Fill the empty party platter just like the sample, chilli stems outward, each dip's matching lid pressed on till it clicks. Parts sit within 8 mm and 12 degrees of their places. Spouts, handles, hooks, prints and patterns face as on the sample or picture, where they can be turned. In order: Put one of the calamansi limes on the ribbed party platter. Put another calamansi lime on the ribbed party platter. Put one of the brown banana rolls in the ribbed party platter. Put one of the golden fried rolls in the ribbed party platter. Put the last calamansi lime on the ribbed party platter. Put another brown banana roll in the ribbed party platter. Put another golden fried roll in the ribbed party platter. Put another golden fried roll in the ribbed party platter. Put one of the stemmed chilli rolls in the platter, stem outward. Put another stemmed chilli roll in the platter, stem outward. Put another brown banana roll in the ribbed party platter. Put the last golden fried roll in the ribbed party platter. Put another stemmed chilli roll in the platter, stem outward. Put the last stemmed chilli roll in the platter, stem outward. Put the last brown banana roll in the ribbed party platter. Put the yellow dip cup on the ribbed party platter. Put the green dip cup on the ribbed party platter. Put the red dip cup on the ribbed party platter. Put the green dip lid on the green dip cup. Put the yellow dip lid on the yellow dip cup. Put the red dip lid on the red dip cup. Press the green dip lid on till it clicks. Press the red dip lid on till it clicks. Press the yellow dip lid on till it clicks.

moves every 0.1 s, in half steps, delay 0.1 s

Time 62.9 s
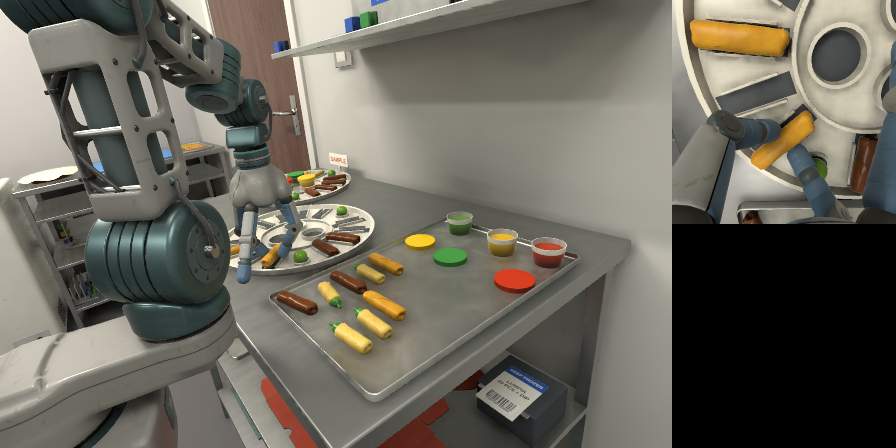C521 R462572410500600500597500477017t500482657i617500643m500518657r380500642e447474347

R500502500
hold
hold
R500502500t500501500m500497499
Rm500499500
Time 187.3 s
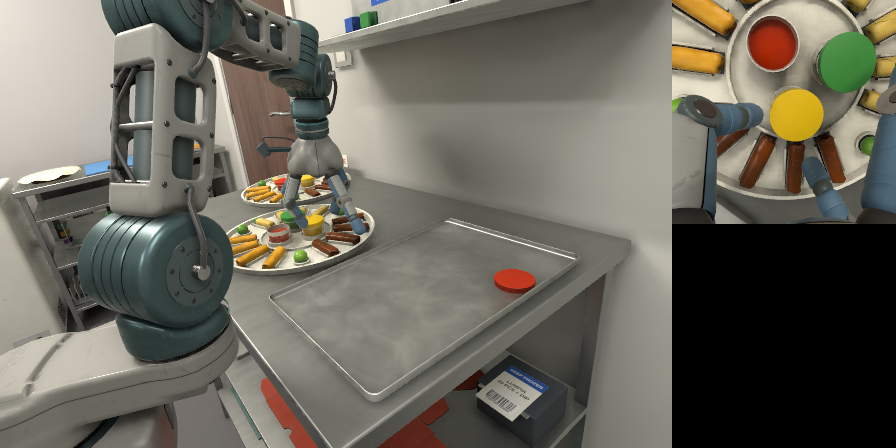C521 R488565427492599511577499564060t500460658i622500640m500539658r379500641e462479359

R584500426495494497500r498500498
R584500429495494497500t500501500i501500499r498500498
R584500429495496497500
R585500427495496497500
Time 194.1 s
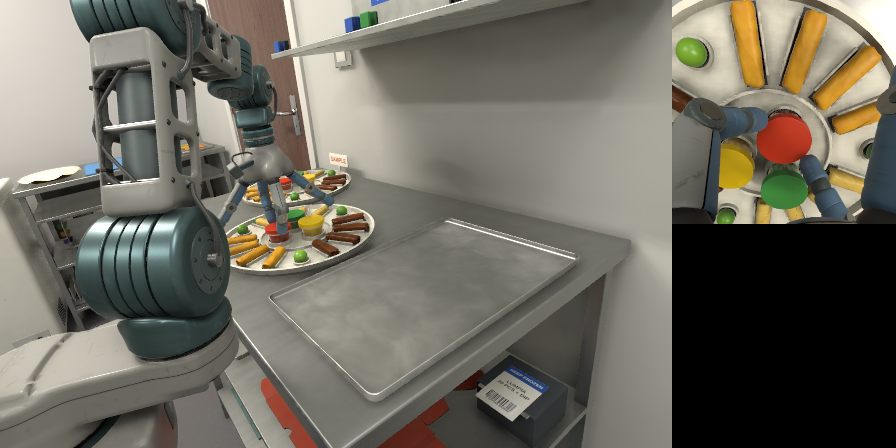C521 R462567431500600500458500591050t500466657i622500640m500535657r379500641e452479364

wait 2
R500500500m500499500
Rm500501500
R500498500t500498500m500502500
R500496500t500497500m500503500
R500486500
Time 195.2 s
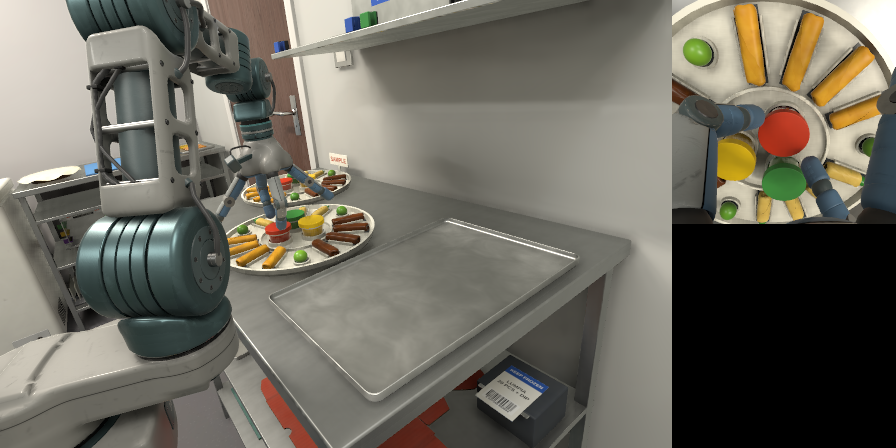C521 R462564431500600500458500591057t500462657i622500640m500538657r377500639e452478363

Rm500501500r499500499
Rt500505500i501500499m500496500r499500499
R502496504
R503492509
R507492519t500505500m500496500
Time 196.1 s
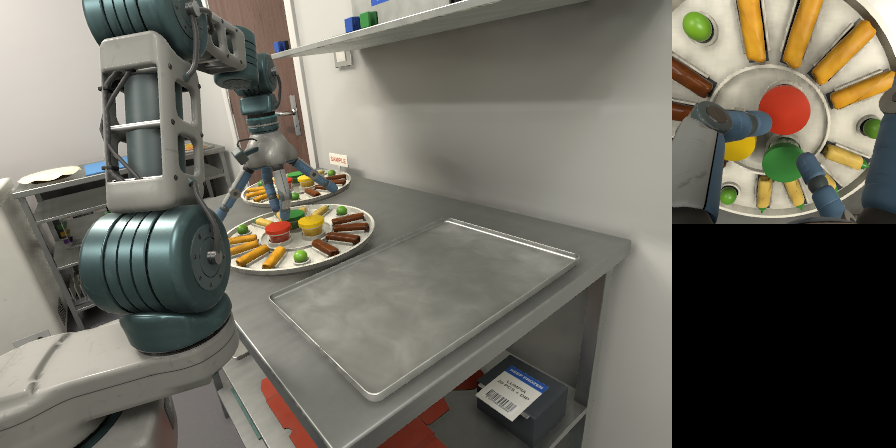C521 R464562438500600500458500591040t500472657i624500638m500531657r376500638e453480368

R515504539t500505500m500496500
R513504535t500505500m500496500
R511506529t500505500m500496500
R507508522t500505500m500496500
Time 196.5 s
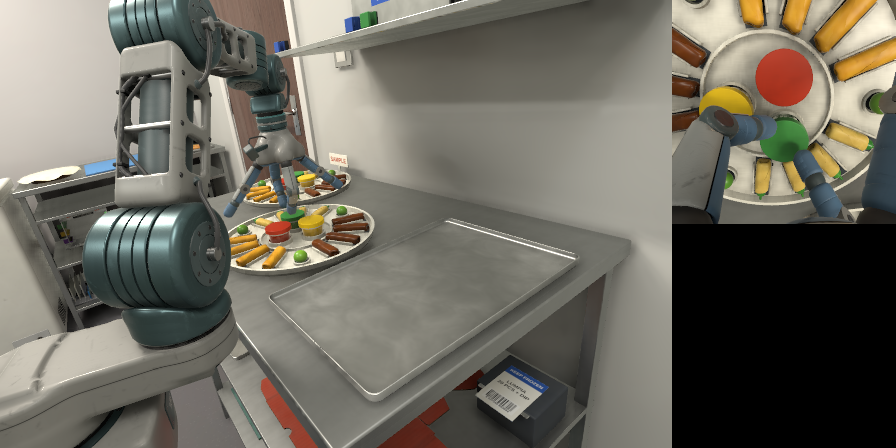C521 R467563446500600500458500591029t500478657i624500638m500526657r376500638e454483376

R505510513t500505500m500496500
R503510507t500505500m500496500
R502510501t500505500m500496500
R500512500t500505500m500499500
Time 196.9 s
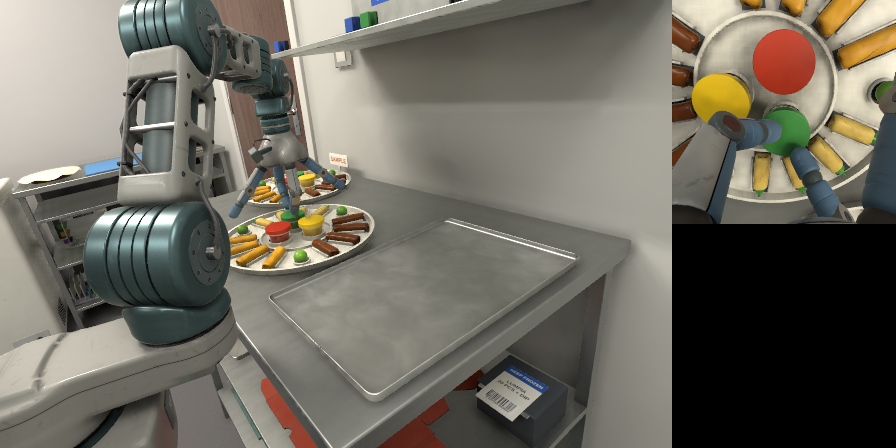C521 R468565448500600500458500591019t500484657i624500638m500522657r376500638e454484379

R500514500t500505500m500502500
R500518500t500505500
R499524502t500505500
R499528502t500505500
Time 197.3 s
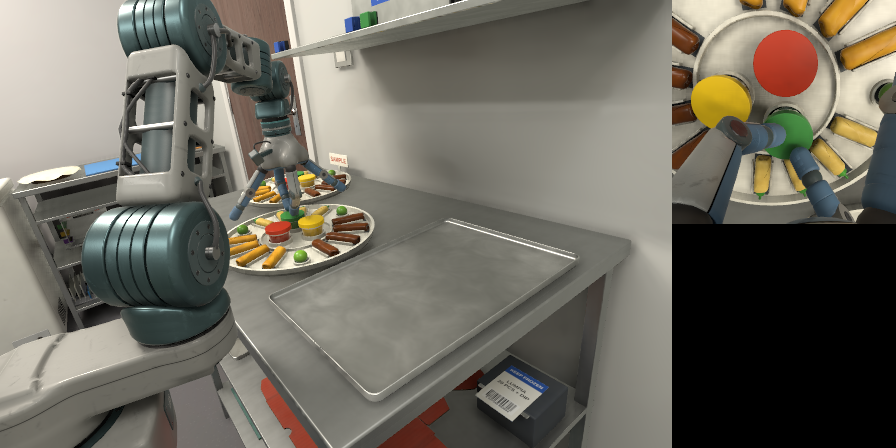C521 R468565448500600500459500591013t500490657i624500638m500522657r376500638e454484379

R498532503t500503500
Rt500504497i499500501m500492497r501500501
Rt500509494i496500504m500483493r504500504
Rt500512492i493500506m500478489r507500506
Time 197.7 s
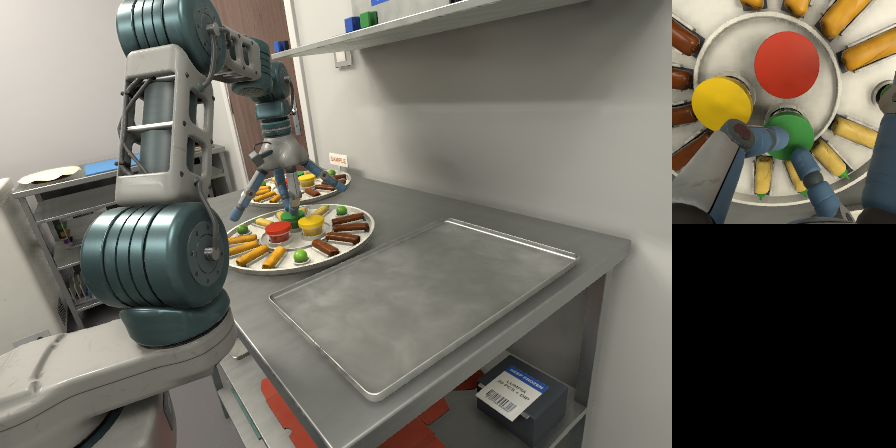C521 R468566448500600501458499591008t500494655i623500639m500521656r377500639e454484379

Rt500508495i493500506m500482492r507500506
Ri493500506m500488495r507500506
R502514494t500504498i493500505r507500505
R503504492i493500505r507500505
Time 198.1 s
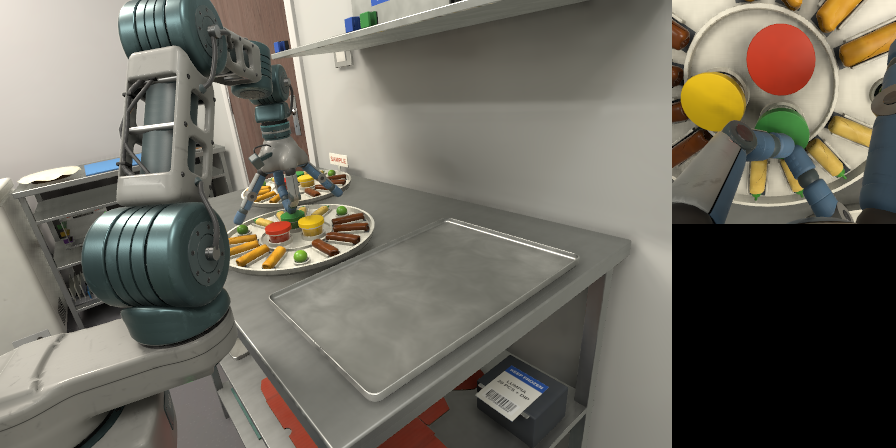C521 R467567449500600502458498591000t500500651i616500646m500514652r384500646e454485379

R502494494r506500504
R502482497i493500504r507500504
R497476491i494500504m500489494r506500504
R491480474t500496505i515500488m500505505r485500488
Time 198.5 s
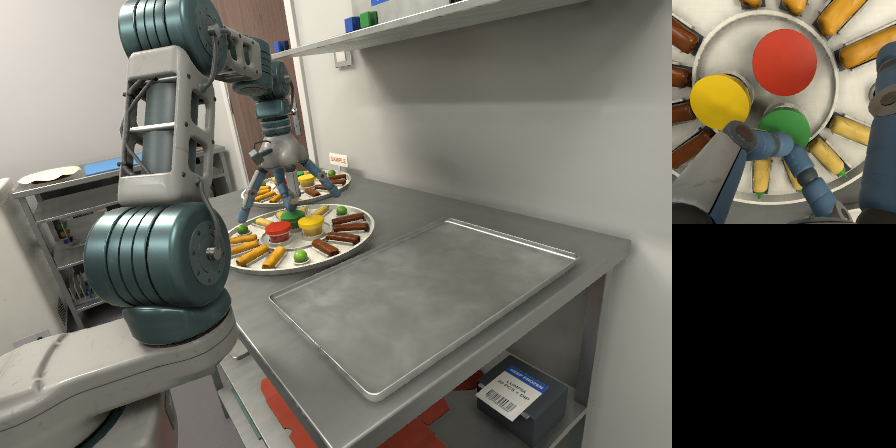C521 R468564448500600500458500591000t500499652i607500651m500513653r393500651e454484378

R489488471
R493494481m500503504
Rm500498501
Rm500496500
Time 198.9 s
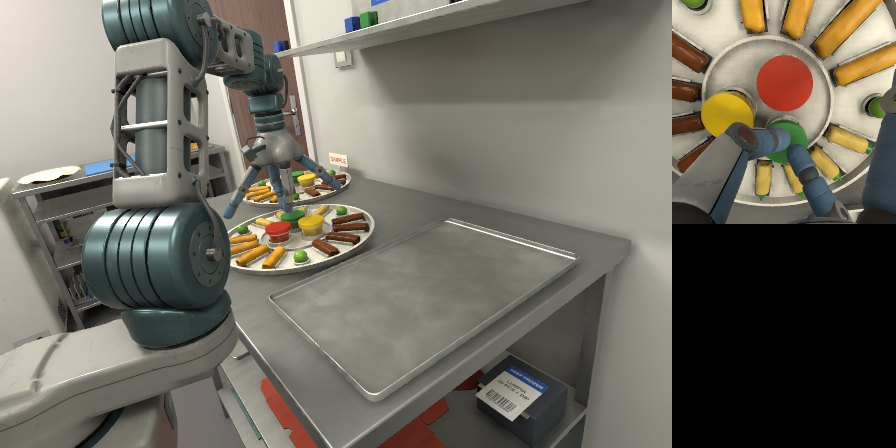C521 R466562444500600500458500591003t500495657i623500639m500516657r377500639e453482374

R498498496m500495500
R496496485m500496500
R490496472m500496500
R483500457m500495500
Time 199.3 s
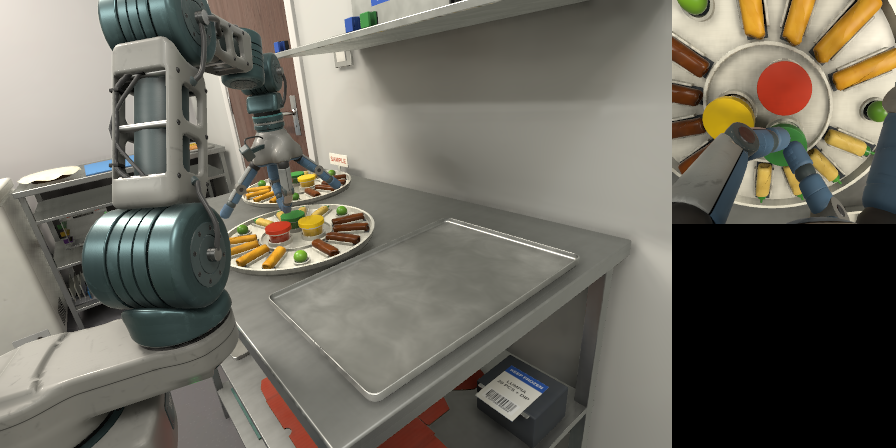C521 R466562442500600500458500591000t500494657i624500638m500512657r376500638e453481373

R482506452m500495500
R485512458m500494500
R490514472t500504498i498500502m500494497r502500502
R495514487i495500505r505500504
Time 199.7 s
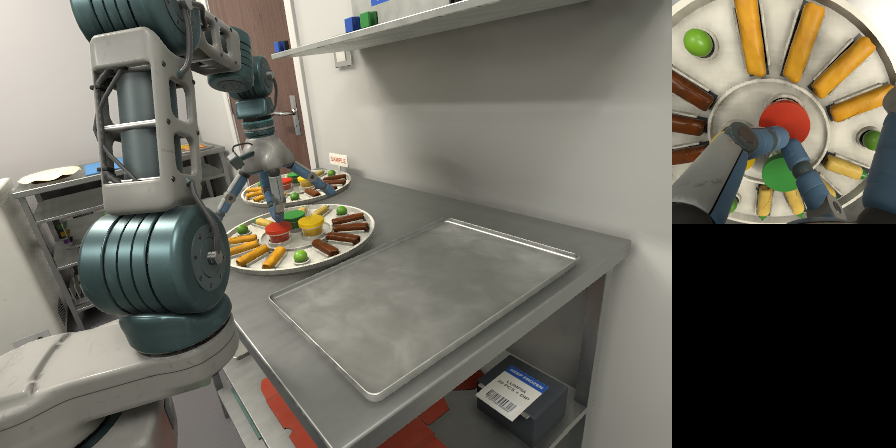C521 R462563433500600500458500591000t500493658i624500638m500509659r376500638e452479364

R499514497t500504498m500496497r505500505
R500514500t500504498i497500503m500494497r506500505
R500514500t500505497i498500501m500493496r506500504
R502520501t500510494i498500502m500484491r504500503
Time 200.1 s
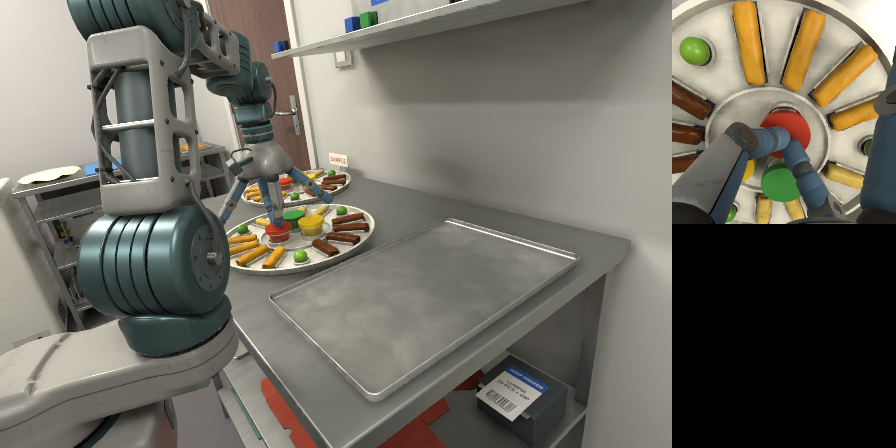C521 R462565432500600501458499591000t500494658i619500643m500509658r383500644e452478363

R502526501t500515490i495500504m500477485r507500505
R500530500t500515491i493500505r507500505
R501532498i493500505r507500505
Ri493500505r507500505
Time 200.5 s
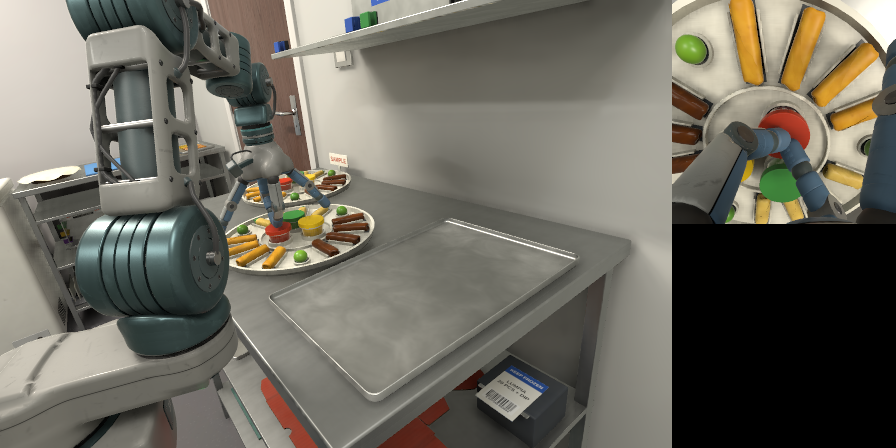C521 R462566432500600502458499591000t500495656i613500647m500508657r390500649e452478364

Ri493500505r507500504
Ri493500505r506500503
Ri496500503r503500502
R501528498i499500500r504500502
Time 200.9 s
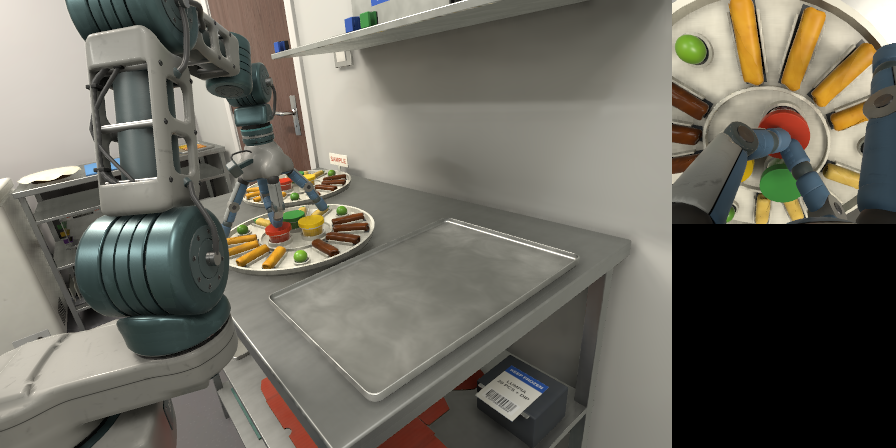C521 R462566432500600502458498591000t500495656i606500652m500508657r397500653e452478363

R501516498i503500498r504500502
R501506498r502500501
R501494498i503500498r502500501
R507486500
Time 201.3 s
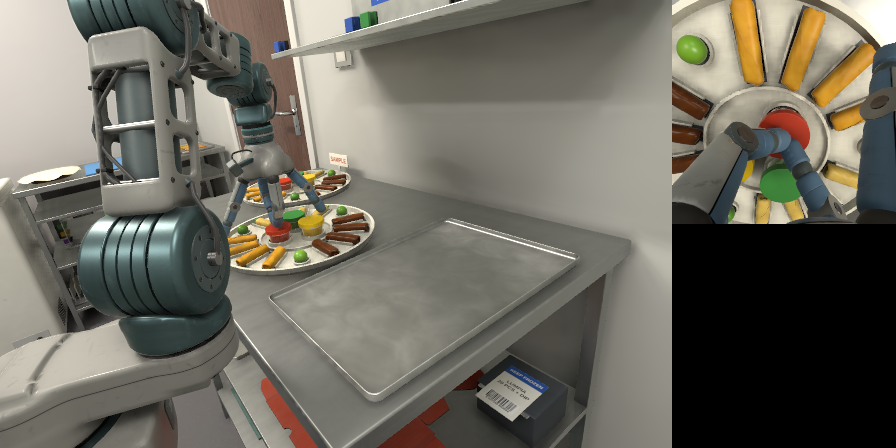C521 R462565432500600501458499591000t500495657i608500651m500508657r400500655e452479363

R523480506
R540484508
R562494513
R569502513
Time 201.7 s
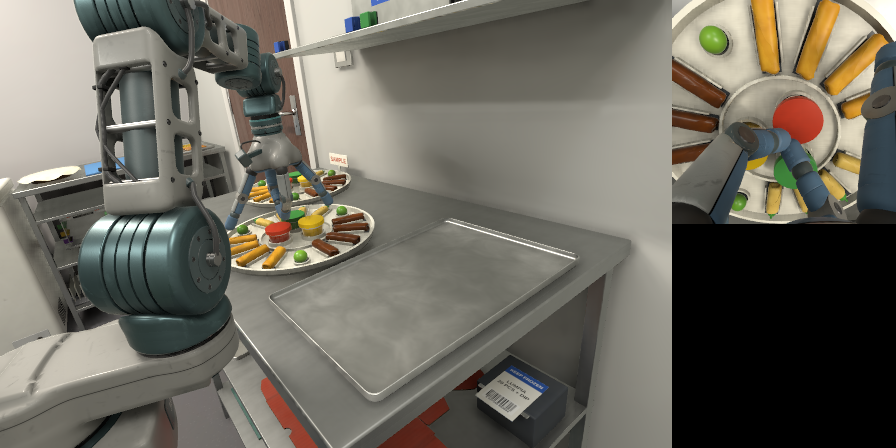C521 R470562433500600500458500591000t500495657i609500650m500508657r401500656e454479365

R560510511
R540514508
R518514505t500509494i497500502m500484490r504500502
R504512501t500503498i495500503m500493496r506500503
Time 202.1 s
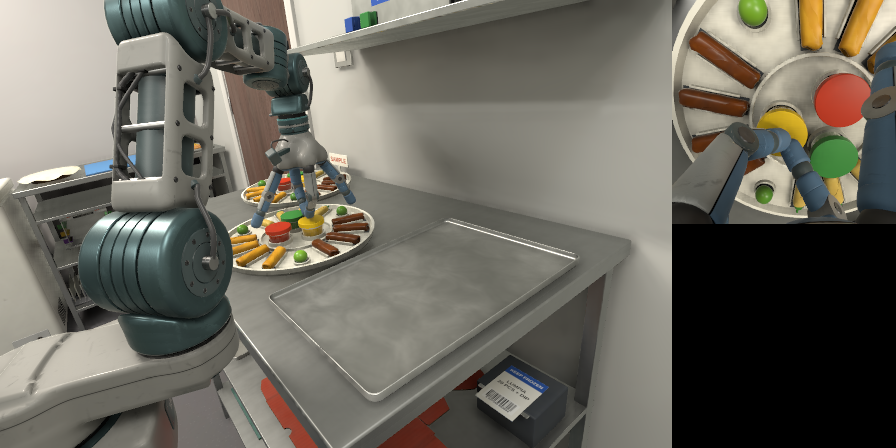C521 R479564435500600500458500591000t500495657i609500650m500508657r401500656e457481368

R498512499t500501499i501500500m500497498r501500500
R498514499t500501499i505500496r493500496
R500518500t500505497i507500495m500491495r488500493
R500524500t500511494i506500496m500482490r491500495
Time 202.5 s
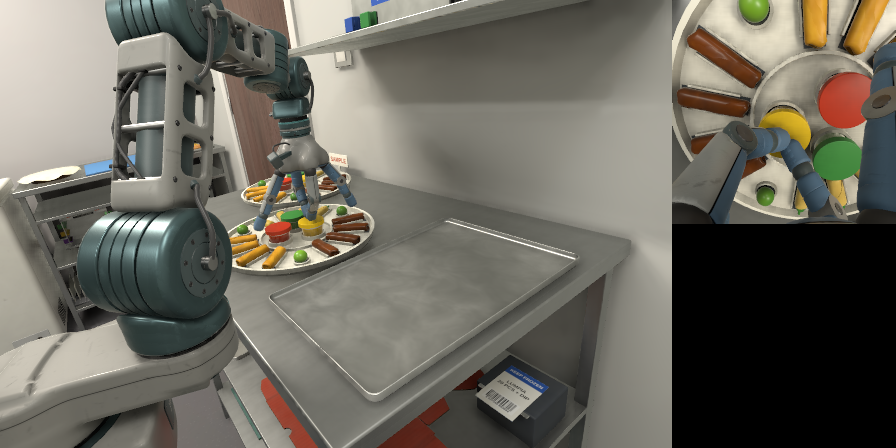C521 R479566435500600501458499591000t500494656i610500649m500509656r399500654e458481369

R498528499t500514492i502500499m500478487r498500499
R498530499i499500500r504500502
Ri498500502r506500503
Ri497500502r505500503
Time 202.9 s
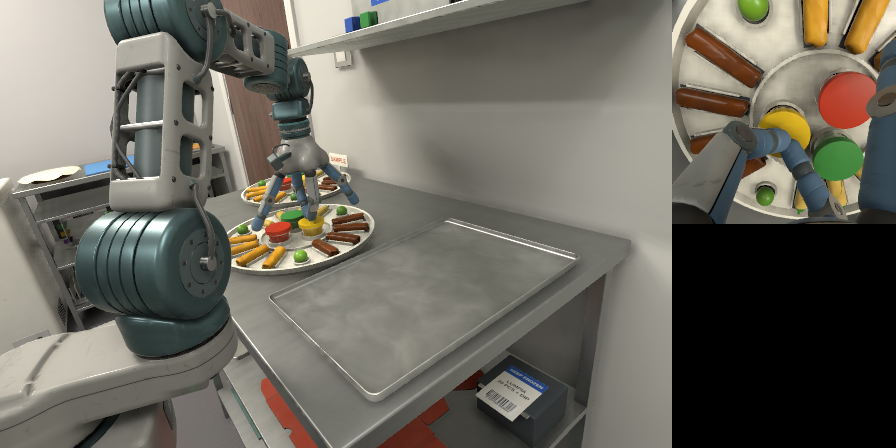C521 R479566435500600502458499591000t500495656i611500649m500508656r398500654e458481369

Rt500514492i494500504m500478487r504500502
Ri497500502
R500522500t500512493i499500501m500480488r501500500
R498504499t500498498i506500495m500495495r490500495
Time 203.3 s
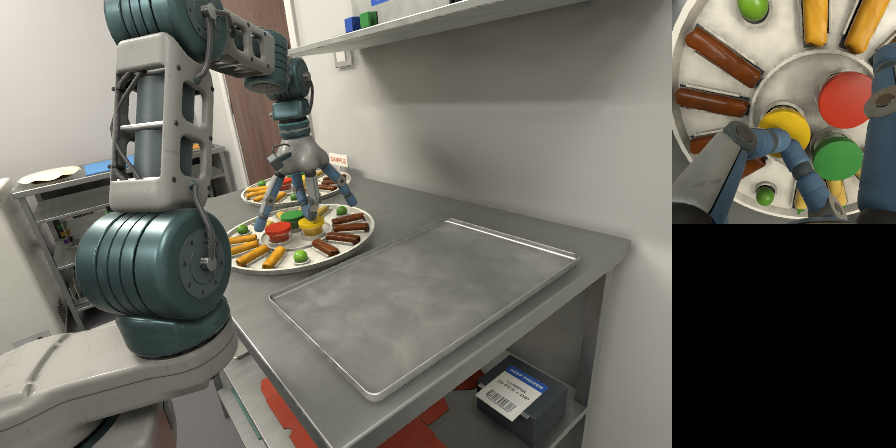C521 R479566435500600502458499591000t500495656i607500651m500508656r402500656e458481369

R500474493t500484501i512500490m500516501r482500489
R503436478t500473502m500523501r483500490
R506416456t500479502i507500494m500525503r486500490
R509432429t500484501i507500494r488500490
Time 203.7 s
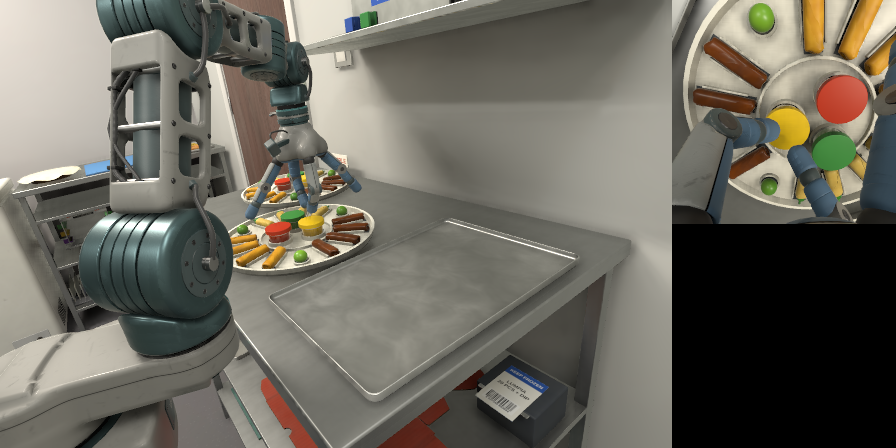C521 R479555431500600501458499591035t500472657i619500643m500526657r384500645e456479363

R512454407
R514472396m500503500
R517484393
R517490393
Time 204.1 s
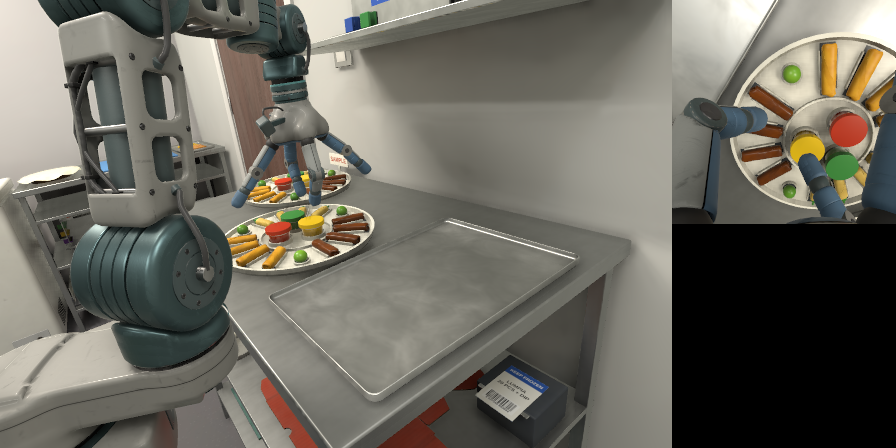C521 R482548410500600501458499591050t500465658i624500638m500534658r376500638e454475344

R515490392
R515490392
R514490394
R514490394
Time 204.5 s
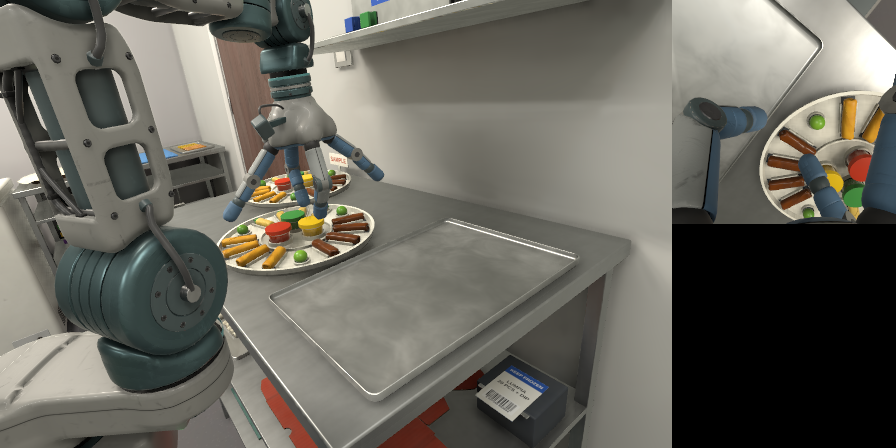C521 R486546387500600501458499591050t500465658i624500638m500534658r376500638e448474325

R513490402e475502433
R511494423
R507496450
R503498478
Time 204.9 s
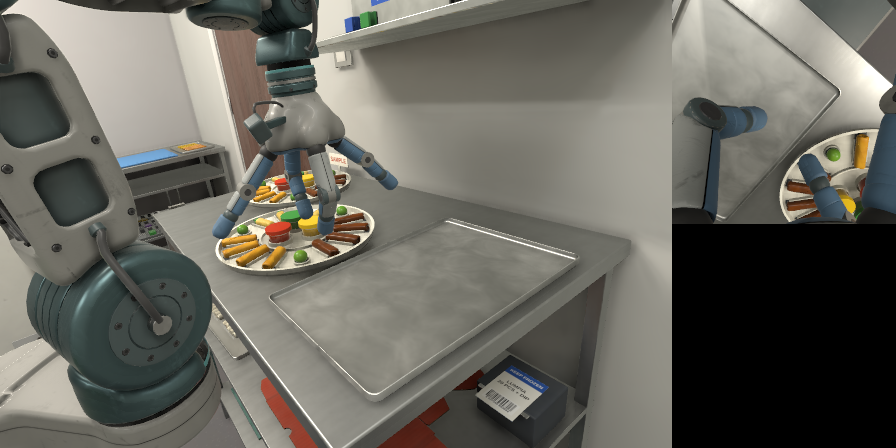C521 R488544370500600501458499591050t500465658i624500638m500534658r376500638e443475313

hold
hold
hold
hold
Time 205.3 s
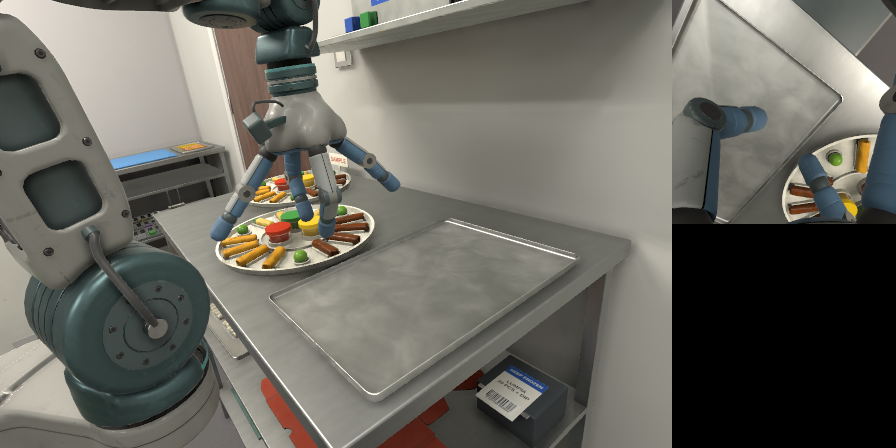C521 R488544369500600500458500591050t500465658i624500638m500534658r376500638e443475313

hold
hold
hold
hold
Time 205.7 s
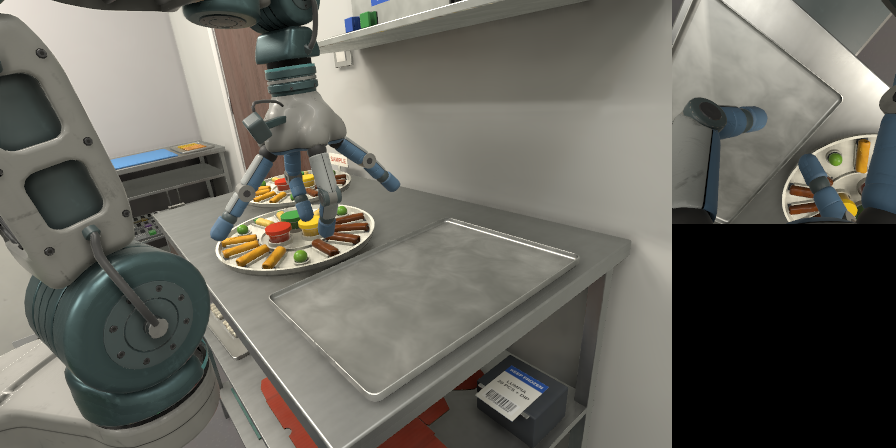C521 R488544369500600500458500591050t500465658i624500638m500534658r376500638e443475313

hold
hold
hold
hold
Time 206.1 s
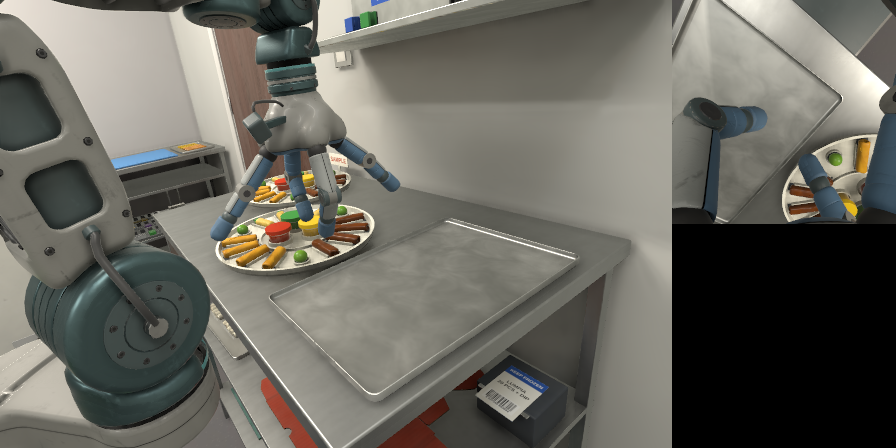C521 R488544369500600500458500591050t500465658i624500638m500534658r376500638e443475313

done
